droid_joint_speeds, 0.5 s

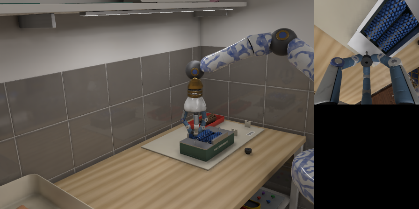R joints 16 53 49 78 -41 67 -157, 602 120 120, 1 0 -100, -97 -25 -1, 23, tips 0 -19 146, 17 10 145, -17 10 145. Torso joints 526. Base. Camera -127 1042 586, 69 -67 -28, -71 -70 -4

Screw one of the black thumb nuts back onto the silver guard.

[0.02, 0.08, 0.04, 0.02, -0.09, -0.04, -0.35, 0.94, 0.000, 0.000, 0.000, 0.000, 0.000, 0.000, 0.000, 0.000, 0.000, 0.000, 0.000, 0.000, 0.000]
